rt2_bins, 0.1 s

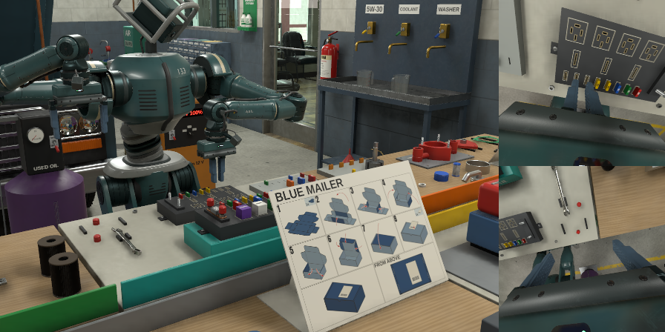R 336 -339 1125, 1 0 -100, -2 -100 0, 110. L 338 60 925, 1 0 -100, -2 -100 0, 14. Base. Camera 1672 -718 1431, -79 53 -29, 56 83 0

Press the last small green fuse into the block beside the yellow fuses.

0 128 128 128 128 128 128 0 128 145 128 128 128 128 222 128 128 128
